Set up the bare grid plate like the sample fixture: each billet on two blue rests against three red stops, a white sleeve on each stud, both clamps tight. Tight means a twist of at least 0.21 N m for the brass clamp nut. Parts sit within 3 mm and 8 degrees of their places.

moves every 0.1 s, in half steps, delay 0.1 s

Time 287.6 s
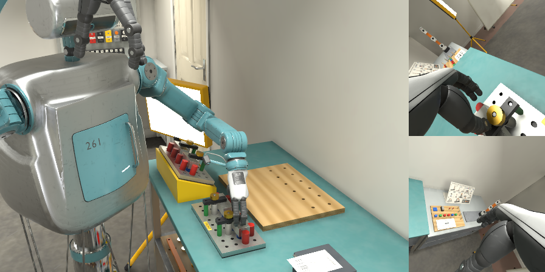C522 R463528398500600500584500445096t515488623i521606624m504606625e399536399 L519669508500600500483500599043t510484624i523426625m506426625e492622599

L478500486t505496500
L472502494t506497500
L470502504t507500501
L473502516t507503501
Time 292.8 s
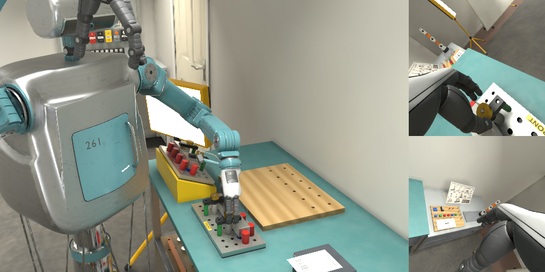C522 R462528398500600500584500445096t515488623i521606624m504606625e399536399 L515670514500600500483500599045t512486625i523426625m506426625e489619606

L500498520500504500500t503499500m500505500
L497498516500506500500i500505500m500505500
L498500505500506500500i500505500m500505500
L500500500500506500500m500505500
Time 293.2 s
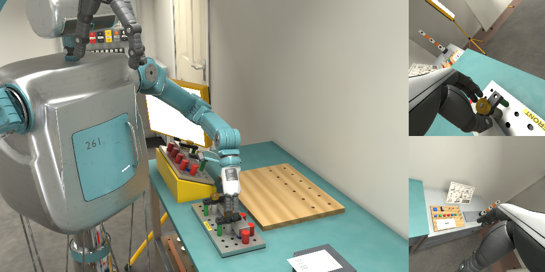C522 R463528398500600500584500445096t515488623i521606624m504606625e399536399 L515670517500600500486500599038t515484625i523431625m506432625e489617608

L501500498500510500500i500505500m500505500
L500500500500526500500i500505500m500505500
L499500502500546500500i500505500m500505500
L499500502502556501500t500494499i500502499m500502499
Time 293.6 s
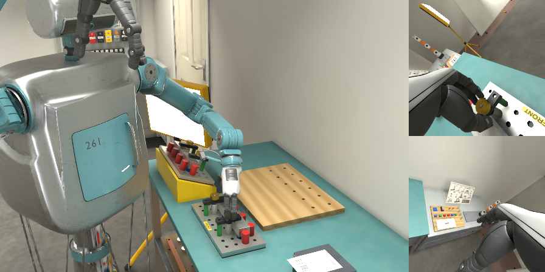C522 R463528397500600500584500445096t515488623i521606624m504606625e399536399 L515670516501600500501500600033t515484625i524435626m506437626e493615607

L499502502502556501500t501485498i499506498m500505497
L499502502500556500500t502475494i498511496m500510495
L499500502500558500500t502472492i498514495m500513494
L498500504502558501500i498514495
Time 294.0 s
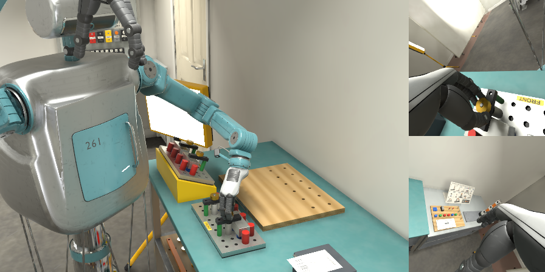C522 R463528397500600500584500445096t515488623i521606624m504606625e399536399 L515670516501600500542500591020t516473623i523436625m506439625e498616600

L498500504502556501500t502476492i498517494m499514494
L498500504502556501500
L500500504502558501500
L500500504502558501500
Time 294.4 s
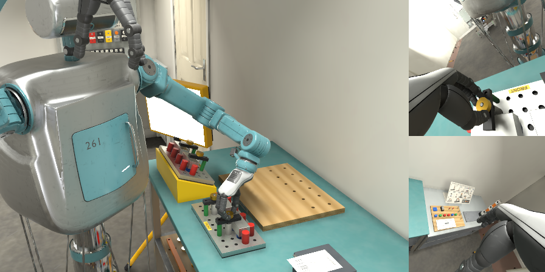C522 R463528397500600500584500445096t515488623i521606624m504606625e399536399 L515670516500600499576500565019t516473623i524437625m505440625e503617590

L500500504503556499500
L502500505501556498500
L502500505501558498500
L503500503503558499500
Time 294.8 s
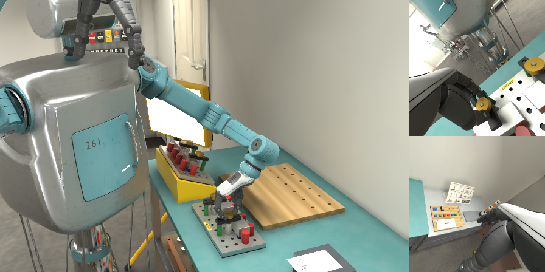C522 R462528397500600500584500445096t515488623i521606624m504606625e399536399 L514670516500600499596500528019t516473623i524437625m505440625e506617580

L503500503503556499500
L505500504501556498500e522480462
L505500504501556498500e529464465
L505500504503556499500e531456466
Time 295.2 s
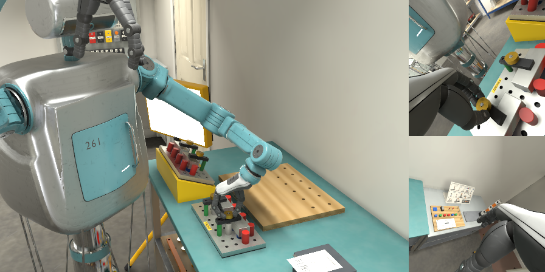C522 R462528397500600500584500445096t515488623i521606624m504606625e399536399 L514670516500600499599500485019t516473623i524437625m505440625e511613571

L505500502503558499500e527454464
L505500502501558498500e525458465
L505500502501556498500e519462467
L505500502501556498500e514466469
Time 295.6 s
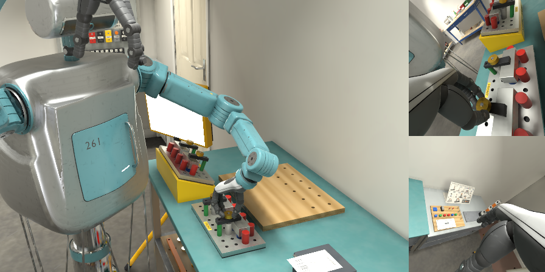C522 R462528397500600500584500445096t515488623i521606624m504606625e399536399 L514670516499600500584500446019t516473623i524437625m505440625e516604564

L508500502501556498500e511466470
L506500501501556498500e511464470
L506500501499556497500e510468474
L507500499499558497500e509468476
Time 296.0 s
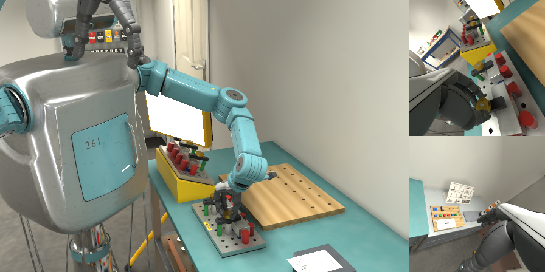C522 R462528398500600500584500445096t515488623i521606624m504606625e399536399 L514670517499600500554500416019t515473623i524437625m505440625e518597558

L507500499501554498500e507470475
L507500499501534498500
hold
hold
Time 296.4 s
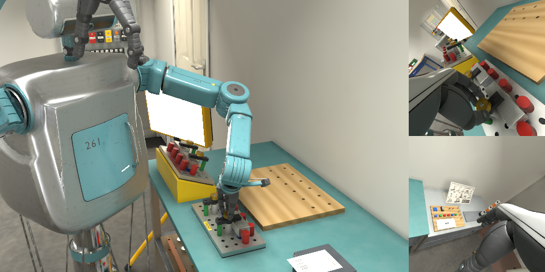C522 R462528398500600500584500445096t515488623i521606624m504606625e399536399 L514670517499600500526501403019t515473623i524437625m505440625e519593554

L510500498499492497500t502482494i498513496m500511495
L511500496499482497500t501494499i499504499m500504499
L510500498499468497500t501500500i500499500m500499500
L510500498499450497500t501501500i500499500
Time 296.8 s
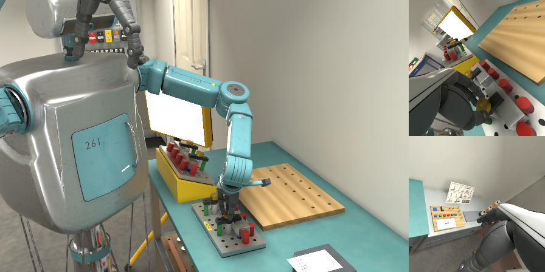C522 R462528398500600500584500445096t515488623i521606624m504606625e399536399 L514670517499600500534501406021t514473623i524436625m505439626e519594555

L508500497499424497500t502502500i500498500m500500499
L505502498498400499500t501502500i500498500m500500499e501508540
L503502499498390499500t500503500i500497500m500501499
L503500497500388500500t500501500m500501499
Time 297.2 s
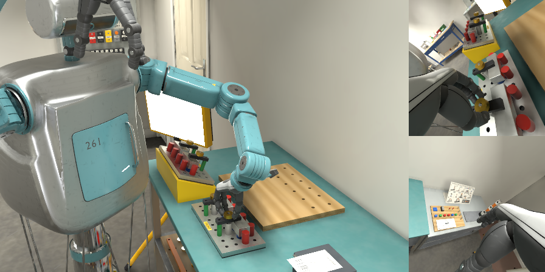C522 R463528398500600500584500445096t515488623i521606624m504606625e399536399 L515670517500600500582500443027t515475623i524433626m505433626e519596564

L503500499500386500500i500498499m500502498e495500579
L502500501500386500500m500502498
L502500501500388500500i500500499m500503498
L502500501500388500500i500501500
